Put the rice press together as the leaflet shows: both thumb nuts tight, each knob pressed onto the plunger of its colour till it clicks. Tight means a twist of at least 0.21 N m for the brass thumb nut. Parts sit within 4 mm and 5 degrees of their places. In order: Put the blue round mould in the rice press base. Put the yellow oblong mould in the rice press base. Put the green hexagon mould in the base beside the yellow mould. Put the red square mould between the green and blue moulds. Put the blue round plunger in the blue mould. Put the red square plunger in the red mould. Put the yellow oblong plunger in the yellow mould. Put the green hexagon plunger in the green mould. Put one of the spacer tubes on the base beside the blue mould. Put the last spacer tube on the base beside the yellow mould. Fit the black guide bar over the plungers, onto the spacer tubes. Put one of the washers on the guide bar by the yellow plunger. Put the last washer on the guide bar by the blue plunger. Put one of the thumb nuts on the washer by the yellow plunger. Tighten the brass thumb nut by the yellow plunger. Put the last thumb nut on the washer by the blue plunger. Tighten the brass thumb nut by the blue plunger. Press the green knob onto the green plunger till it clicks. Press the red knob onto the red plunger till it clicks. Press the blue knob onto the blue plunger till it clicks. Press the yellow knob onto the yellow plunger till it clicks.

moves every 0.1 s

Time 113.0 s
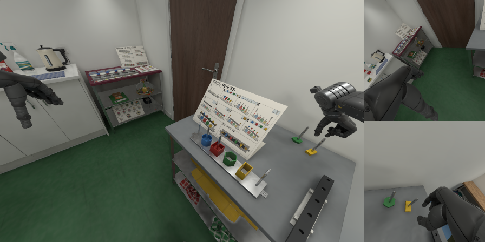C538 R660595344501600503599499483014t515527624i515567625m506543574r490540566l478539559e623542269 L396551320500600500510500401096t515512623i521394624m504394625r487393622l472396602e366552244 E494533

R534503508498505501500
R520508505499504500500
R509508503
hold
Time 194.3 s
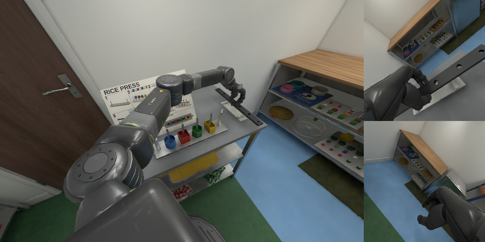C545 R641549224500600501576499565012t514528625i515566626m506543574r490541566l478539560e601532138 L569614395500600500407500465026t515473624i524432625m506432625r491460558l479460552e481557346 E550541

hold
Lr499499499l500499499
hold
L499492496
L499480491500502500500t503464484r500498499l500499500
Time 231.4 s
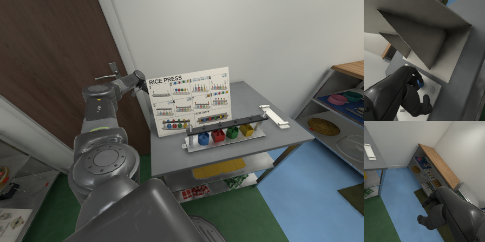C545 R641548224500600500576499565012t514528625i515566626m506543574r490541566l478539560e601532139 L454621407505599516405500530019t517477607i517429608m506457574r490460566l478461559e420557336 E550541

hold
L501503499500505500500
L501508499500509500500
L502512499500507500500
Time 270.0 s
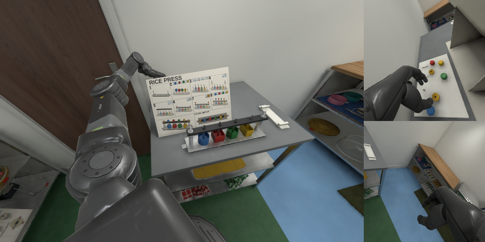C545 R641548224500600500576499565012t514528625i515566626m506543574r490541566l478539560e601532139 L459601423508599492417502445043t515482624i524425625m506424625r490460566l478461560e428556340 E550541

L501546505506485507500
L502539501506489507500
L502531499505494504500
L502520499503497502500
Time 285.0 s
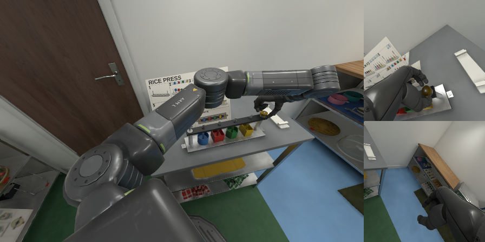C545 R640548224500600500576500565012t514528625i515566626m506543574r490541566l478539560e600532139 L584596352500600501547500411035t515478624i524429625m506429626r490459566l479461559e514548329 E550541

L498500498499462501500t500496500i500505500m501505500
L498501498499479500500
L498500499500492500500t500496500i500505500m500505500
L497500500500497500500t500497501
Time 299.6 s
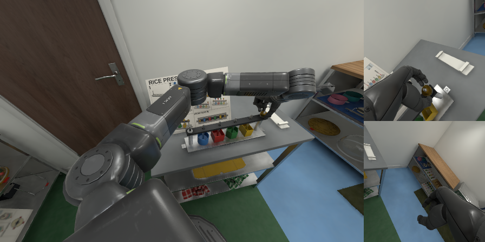C545 R640548224500600501576499565012t514528625i515566626m506543574r490541566l478539560e601532139 L584597352501600500501500400035t515478624i524428625m506428625r490459566l478461560e505551336 E550541

L498500499500448501500e548501464
L498500499500452501500
L498499499500464501500t500496500i500505500m500505500
L497501498499481501500
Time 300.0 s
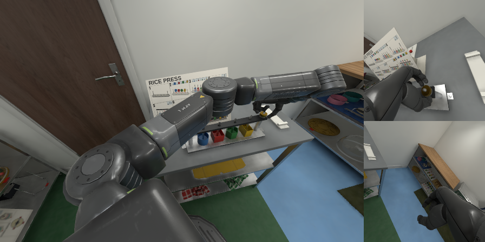C544 R640549224500600501576499565012t514528625i515566626m506543574r490541566l478539560e600532139 L584597352500600500562500422033t515477624i524429625m506430625r490460566l478461560e521552322 E550541

L497500500500493500500t500496500i500505500m500505500
L498499500500497500500t500496500i500503500
L498499500500498500500t501492498i499504499m500504498r500500499l501500499
L498499500500498500500t502481494i499508497m500508496r500500497l501500497
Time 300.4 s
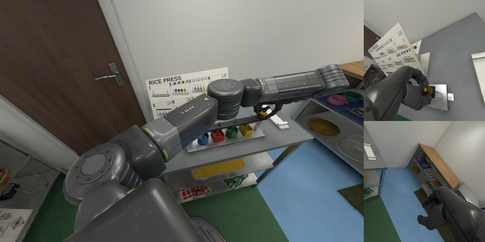C544 R640549224500600501576499565012t514528625i515566626m506543574r490541566l478539560e600532139 L584597351500600500568500427025t515474624i524434625m506435625r490460566l479461559e524552320 E550541

L499499500500508500500t502483495i499507498m500507497
L499499500500525500500t501482495i499507498m499507497r500500497l501500497
L498499501500539500500t502480494i499509498m499510497r500500497e467497533
L498499501500547500500t502479493i499510497m499510496r500500497l501500498
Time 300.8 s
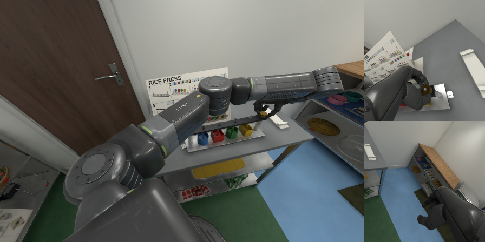C544 R640549224500600501576499565012t514528625i515566626m506543574r490541566l478539560e600532139 L584598351500600500543500410022t515472624i524436625m506435624r490460562l479461556e516552328 E550541

L498499501499553500500t501478493i499510497m500511496r500500497l500500498
L498499501499556500500t500480494i499509498m500509497r500500497l500500498e452498531
L498499500500557500500t500482495i499508498m500508497l500500498
L498499500500557499500t500484496i499506499m500507498r500499498l500499498
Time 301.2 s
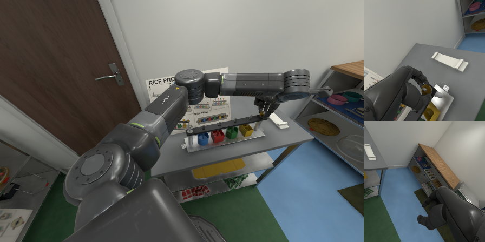C544 R640549224500600501576499565012t514528625i515566626m506543574r490541566l478539560e601532139 L584598351499600500467500405021t516472624i524436625m506436625r490460559l479461553e497551340 E550541

L498499500499557499500t499488497i499505499m500505499e458505518
L498499500499554500500t499492498i499504499m500504499l500499499
L499499500500550500500t498495499i499503499m500503499r499499499l500499499e477502507
L499499500500548499500t498497499i499502499m500503499r499498499
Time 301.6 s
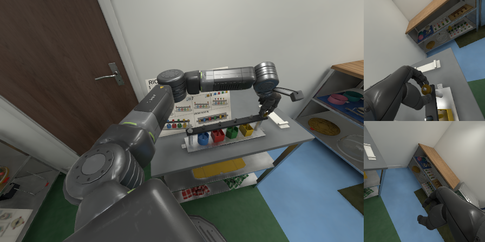C545 R640548224500600501576499565012t514528625i515566626m506543574r490541566l478539560e601532139 L584597351499600500410499456023t515472624i524435625m506435625r490459557l478459552e484553345 E550541

L498499501499545499500t498498499m500502499r500498500l500500501
L499499501499544499500r500499502l500500502
L499499500499545499500t499494499i500504499m500504499r500500502
L499499500499545500500t500489498i499507499m500506498r500500501
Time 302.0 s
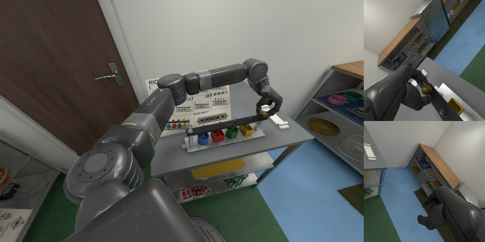C545 R641549224500600501576499565012t514528625i515566626m506543574r490541566l478539560e601532139 L584597351499600501401499510024t514473624i523434625m506434625r490458558l478459553e485557345 E550541

L499499499499537499500t501483495i499510497m500509496r500500499l501500499
L499499499500520499500t501485496m500509497r500499498
Lt500488497i499507498m500507498l500499498
L498499499500501500500t500491498i499505499m500505499r500499498
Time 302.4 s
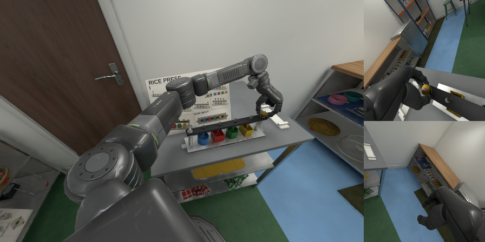C545 R640549224500600500576500565012t514528625i515566626m506543574r490541566l478539560e600532138 L584597351500600500413500550022t514472624i524435625m506435625r490457557l479459552e492559342 E550541

Lt500492498i499504499m500504499
L499499500t501493498
Lt501494499i500504499
Lt501495499i500503499m500504499r500500501
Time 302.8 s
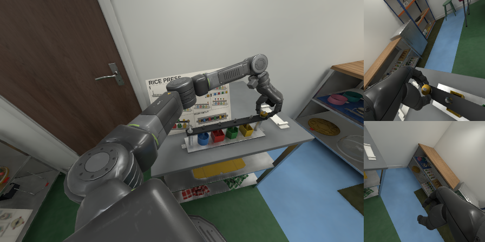C545 R640549224500600501576499565012t514528625i515566626m506543574r490541566l478539560e601532139 L584597351500600500414500550023t514473624i524435625m506435625r490457556l478458551e493559342 E550541

Lt500496499i500502499m500502499r500501501l500501501
L498499500500501500500t500498500i500501500m500501500r500501500l500500501
Lt500500499i499500500m500499500r500500499l500499500
L498499500500502500500t500501500i500499500m500499500r500499499l500499499
L499499500500500500500t500502500i500498500m500498500
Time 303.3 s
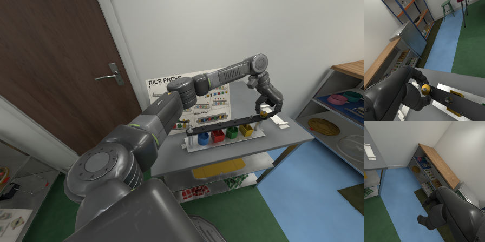C545 R640549224500600501576499565012t514528625i515566626m506543574r490541566l478539560e601532139 L584597351500600500415500552026t514475624i524434625m506434626r490457556l478458551e493559342 E550541

L499499500500485500500t500502500i500497500m500498500e487495506
L498499500501466500500t500504500i500496500m500496500
L498499500500457500500m500496500r500500501l500501501
L499498499500457499500t501502500i500498500r500501502l501502504
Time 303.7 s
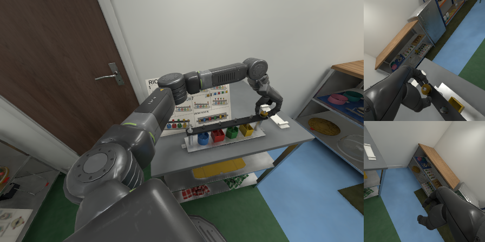C545 R640548224500600501576499565012t514528625i515566626m506543574r490541566l478539560e601532139 L584597351499600500400499508034t514478624i524430625m506429626r490457556l478458551e485556345 E550541

L499499499500456499500r500502506l501501503
L499499500500455499500i500499500r500501503l501502505
L500498500500454499500r500503504l500500503
L500498500500451500500r500502504l500500503
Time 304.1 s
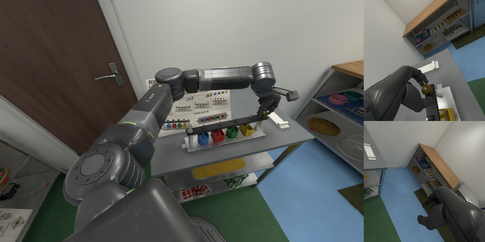C545 R640548224500600501576500565012t514528625i515566626m506543574r490541566l478539560e601532139 L584597351500600500416500446035t515478624i524429625m506429626r490460562l478460557e483551345 E550541

L500499499500448500500l500500502
L499499500500445500500
L499499500500444500500r500499502l501501502
L499499500500443500500e548497475
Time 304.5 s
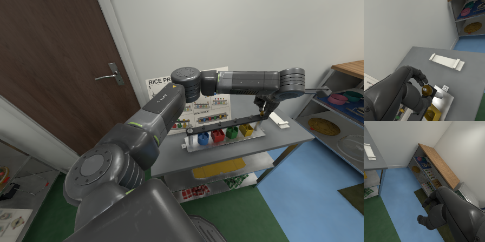C545 R640548224500600500576500565012t514528625i515566626m506543574r490541566l478539560e601532139 L584597351501600500478500402035t515478624i524429625m506429626r490460565l479461559e497550340 E550541

L499499499500444501500
L498498499500445501500
L498500499499447501500
L498500499499456501500t500497500i500503500m500505499
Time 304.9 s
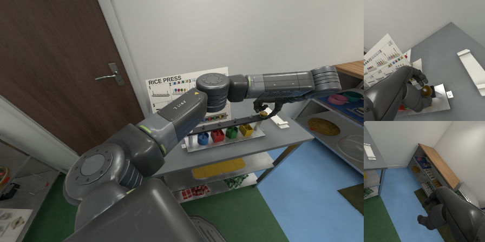C545 R640549224500600500576500565012t514528625i515566626m506543574r490541566l478539560e600532139 L584597352501600500545500411035t515479624i524429625m506429626r491460566l479461560e516551327 E550541

L498500499500473501500t500496500i500505500m500506499
L497500499500489500500t500496500m500505500
L497500500500497500500t500497500i500503500
L498499500500498500500t500497500i500502500
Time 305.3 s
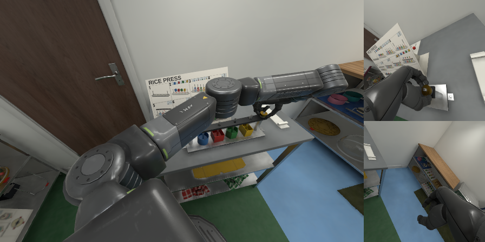C545 R640548224500600501576499565012t514528625i515566626m506543574r490541566l478539560e600532139 L584597351500600500566500425026t515475624i524434625m506435625r491460566l479461560e522552321 E550541

L499499500500498500500t501492498i499504499m500504498r500500499l500500499
L499499500500503500500t502480494i499509497m500509496r500500497l500500497
L499499500500520500500t502478493i499511497m500510496e483496518
L498499501500536500500t502480494m500510496r500500497l501500497
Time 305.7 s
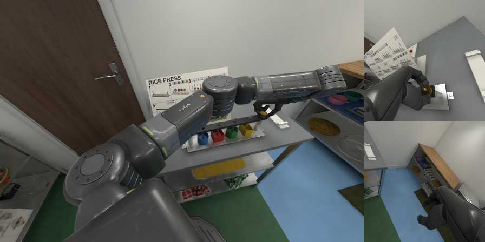C544 R640549224500600501576500565012t514528625i515566626m506543574r490541566l478539560e600532139 L584597351500600500552501415021t514472623i524435625m506436624r491460563l479461557e520551323 E550541

L498498501500547500500t503479494i498512497m500511496r499500497
L499499501499553500500t503480494i498510497m500509497l501499498e457495533
L499499500499556500500t502483496i499508498m500507498r500500497l500500498
L499499500500556499500t502488497i499505499m500504499l500500498
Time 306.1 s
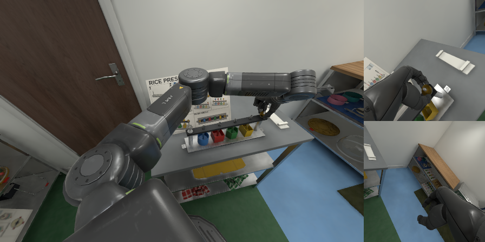C544 R641549224500600501576499565012t514528625i515566626m506543574r490541566l478539560e601532139 L584598352499600500481500402021t515472624i524435625m507437625r490460560l479460554e503550337 E550541

L499499499500557499500t501492498i499504499m500503499r500499497l500500498e454503523
L499499499499557500500t500495499i499503499m500502499l500499498
L499499499499554500500t500497499i500502499m500501499
L498499499500550499500t500498499r500499500l500499500e474503509
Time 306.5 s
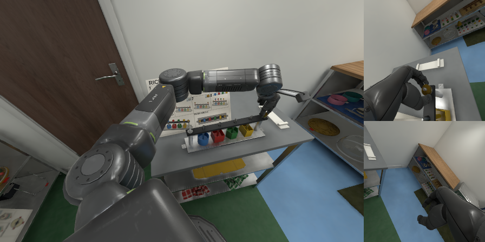C545 R641549224500600500576500565012t514528625i515566626m506543574r490541566l478539560e601532139 L584598351499600500417499444023t515473624i524434625m506435625r490459557l479459552e487552344 E550541

L498499499500548499500t500497499r500499501l500500501
L499499499499545499500t500493499i499506499m500504499
L499499500499544499500t500488497i499509498m499507498
L499499500499545499500t501483495i498511497m499510497r499499499l500499499
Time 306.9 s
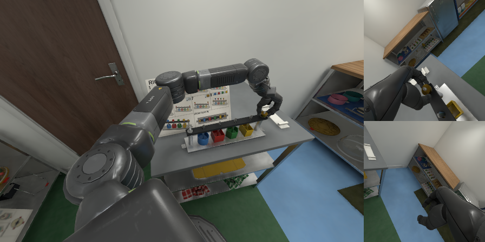C545 R640548224500600501576499565012t514528625i515566626m506543574r490541566l478539560e601532139 L584597351499600500400499505022t515472624i524434625m506436625r490458558l478459553e483554345 E550541

L499499499500544499500t501485496i499510497m500508497
L498498499500540499500t501487497i499509498r500499498l500499498
L498499499499524499500t500489497i499507498m500506498
L498499499499509500500t500491498m500505498
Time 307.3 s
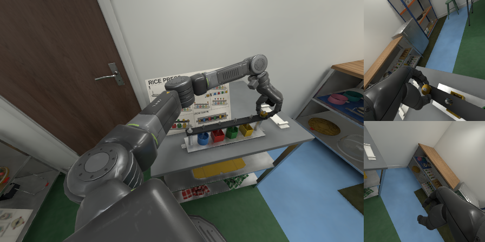C545 R640548224500600500576500565012t514528625i515566626m506543574r490541566l478539560e600532138 L584597351500600499412501548022t515472624i524435625m506436625r490457556l478458551e491558342 E550541

Lt501494499i499505499m500503499
Lt501496499i500504499
Lt501497499i500503499m500502499r500500501l500500501
Lt501498500i500502500m500501500
L498499500501501500500t500499500i499500500m500500499r500500499l500500499
L498499500501502500500t500501500i500499500m500499500r500500499l500500499
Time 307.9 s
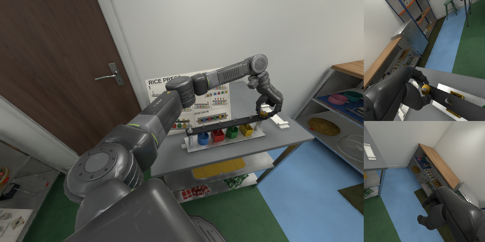C545 R640548224500600501576499565012t514528625i515566626m506543574r490541566l478539560e600532138 L584597351500600500413500549024t514473624i524434626m506435625r490457557l478458552e492558342 E550541

Lt500502500i500498500m500499500
L499499500500488500500t500503500i500498500m500498500
L499499500500470500500t500504500i500497500m500496500
L498499500500458500500t501503500i500496500m500494500r500500503l500500503
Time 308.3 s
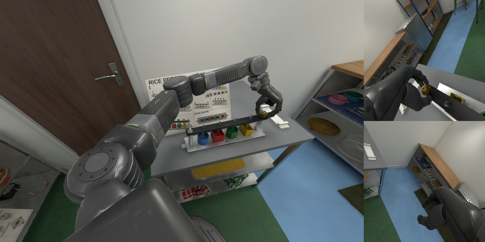C545 R640548224500600501576500565012t514528625i515566626m506543574r490541566l478539560e600532139 L584598351499600500406499533029t514476624i524431626m506432625r490457556l478458551e488558344 E550541

L498498500500455499500t501502500m500496500r500501504l501502505
L499498500500456499500r500502507l502503505
L499499499500456500500l501502504
L500499499500454500500r499500503l500500503
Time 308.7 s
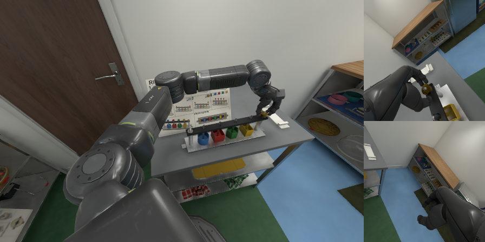C545 R641548224500600501576499565012t514528625i515566626m506543574r490541566l478539560e601532139 L584598351499600500405499470035t515478624i524428626m506428625r490459563l479461557e483553345 E550541

L500499500500452499500r500500502l500500503
L500499500500449500500r500500502
L499498500500446500500e537493486
L499498500500445500500r500501501
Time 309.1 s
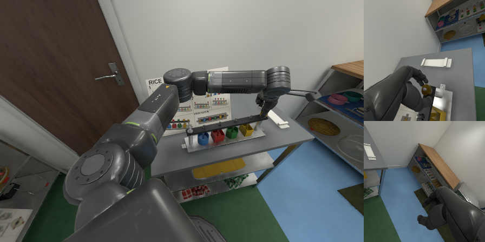C545 R641548224500600500576500565012t514528625i515566626m506543574r490541566l478539560e601532139 L584597351500600500448500414035t515478624i524428626m506428625r490459565l479461559e492551342 E550541

L499499500500444500500
L499500499500444501500e548499471
L498500499500446501500
L498498499500447501500
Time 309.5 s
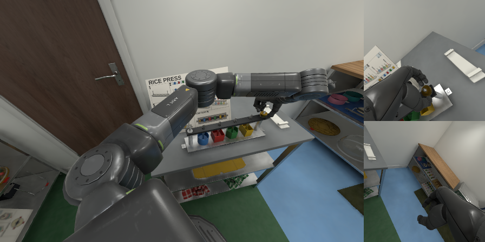C545 R640548224500600500576500565012t514528625i515566626m506543574r490541566l478539560e600532139 L584597352501600501525500403035t515478624i524428626m506428625r490460566l479461559e511550332 E550541

L498500499499455501500t500497500i500505500m500504500
L498500498499472501500t500496500i500506500m500505500
L497500499500489501500t500496500i500506500m500505500
L497500500500497500500t500496500m500503500
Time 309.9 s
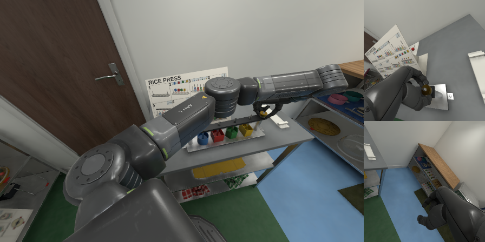C545 R640548224500600501576500565012t514528625i515566626m506543574r490541566l478539560e600532139 L584597351500600500564500423026t515474624i524434626m506433625r490460566l479461559e521552322 E550541

L498500500500498500500t501495499i499504499m500502499
L499499500500498500500t501486496i499508497m500506497r500500498l500499498
L499499500500503500500t501488497i499506498m500505498r500500497l501500497
L498499500500520500500t501489497i499506498r500500497l501499497e482497518
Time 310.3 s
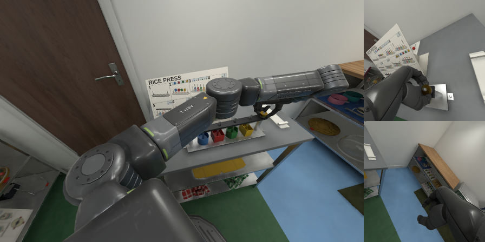C545 R640548224500600501576499565012t514528625i515566626m506543574r490541566l478539560e600532139 L584598351500600500565500424022t515472624i524436625m506435624r490460565l478461558e522552321 E550541

L498499501500537500500t501488497i499507498m500505498r500500497l501499498
L498499501500547500500r500500497l500500498
L498499501499553500500t501485496i499509498m500507498r500500497l500500498e455496534
L498499500499555500500t501484496r500500497l500500498
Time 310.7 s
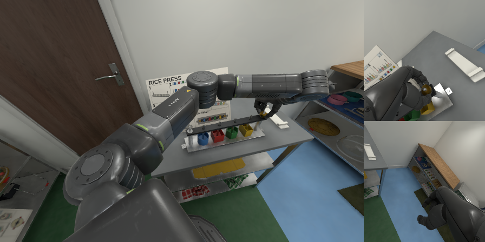C544 R640549224500600501576499565012t514528625i515566626m506543574r490541566l478539560e601532139 L584598351500600500506500400022t516473624i524436625m506436624r490460560l479460555e507550335 E550541

L498499500500555500500t501483495r500499497l500499498
L499499500500555499500t500485496i499508498m500506498l500499498e456502521
L498499500499555499500t499489497i499506498m500504498r500499498l500499498
L498499500499552499500t499491498i499505499m500503499
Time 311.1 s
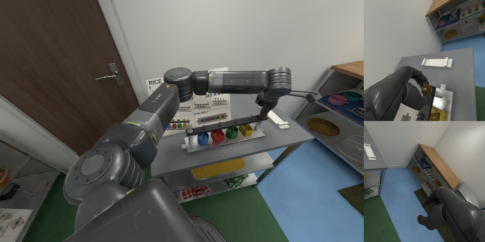C545 R641549224500600501576499565012t514528625i515566626m506543574r490541566l478539560e601532139 L584598351499600500434500425022t516472624i524435626m506435625r490459557l478459552e489551344 E550541

L499499500500549500500t499493498m500503499r499499499l500499499e475503508
L499499500500546500500t499494499
L499499500499545499500t499495499r500498499
L499499500499544499500i499505498m500503499
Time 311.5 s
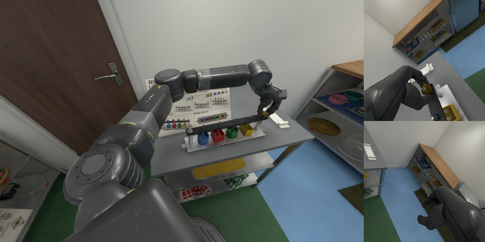C545 R640548224500600501576500565012t514528625i515566626m506543574r490541566l478539560e601532139 L584597351499600501401499483023t515472624i524435626m506434625r490458556l478458551e482553345 E550541

L498499500499545499500t500496499i499504499r500499500
L498499500499545500500r500500501l501501501
L499499500499536499500t500495499
L499499499499519499500i500506498
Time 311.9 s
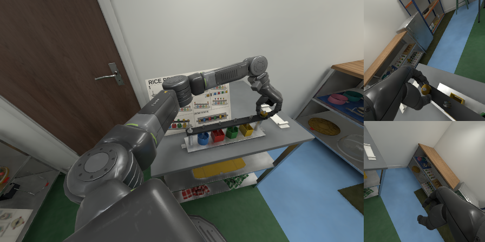C545 R640548224500600501576499565012t514528625i515566626m506543574r490541566l478539560e600532138 L584597351500600500409500542023t515473624i523435626m506435625r490457557l479459552e490558343 E550541

Lt499494498
Lt500493498m500504499l500500499
Lt500491498r499500499
Lt501492499i499504499r500500499
Lt500498500i500501500m500501500l500500501
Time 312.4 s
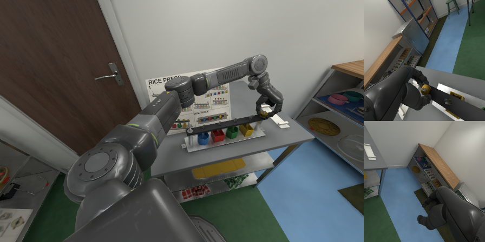C545 R640548224500600501576499565012t514528625i515566626m506543574r490541566l478539560e600532139 L584597351500600500412500547022t515473624i524436625m506435625r490458556l478459551e491558342 E550541

L498499501501502500500t500501500i500499500m500499500r500500501
Lt500502500i500499500m500498500
L499499500500499500500t500502500i500498500m500498500e501496500
L499499500500483500500t500503500i500498500m500498500e487494505
